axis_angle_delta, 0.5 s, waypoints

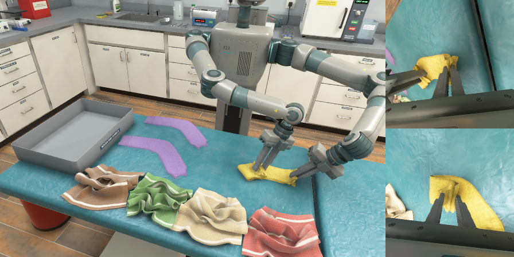R 596 212 30, 20 -29 -94, -53 77 -35, 30. L 590 348 22, -11 -56 -82, 16 80 -57, 7. Base. Camera 1402 169 724, -79 -24 -56, -31 95 3

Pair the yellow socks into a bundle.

right position: -0.2 0.5 3.0; rotation: 0.77 0.49 -0.41 5.0
left position: 0.0 0.0 0.0; rotation: -0.96 -0.25 -0.11 0.1; gripper: 0.6
base: 0.0 0.0 0.0
